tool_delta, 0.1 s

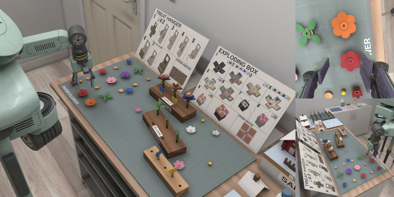R -269 887 1130, 1 100 0, -91 0 -41, 56. Base. Camera 955, 1 65 76, 100 -1 0

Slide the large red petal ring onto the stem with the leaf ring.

R486511511500500500500 B500500500
